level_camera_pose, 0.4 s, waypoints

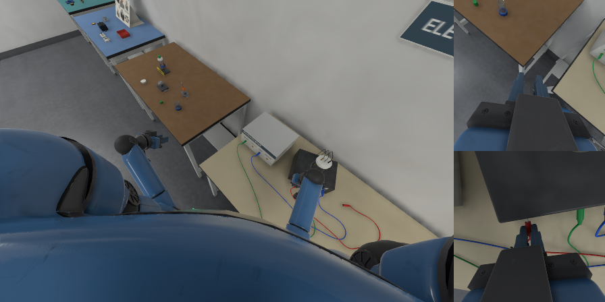R 383 829 245, 7 99 16, 91 0 -42, 10. L -324 643 430, 20 75 63, 95 0 -30, 24. Base. Camera 882, 0 87 49, 100 0 0
R596707311507599516591500458010 L419661357520575563595500470024 B500500500

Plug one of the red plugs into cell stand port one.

R597707315507598516591500458000
